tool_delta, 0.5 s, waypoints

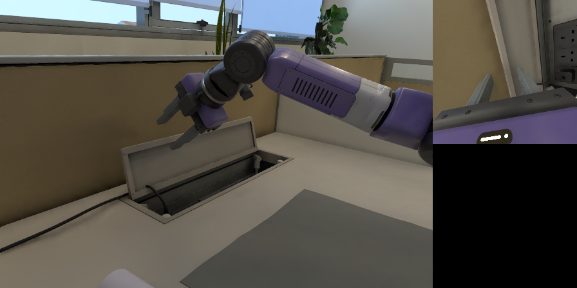R -92 197 709, -58 66 48, 51 75 -42, 54. Camera 316, 1 30 96, 100 -5 0

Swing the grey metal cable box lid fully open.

R501500421500500500512
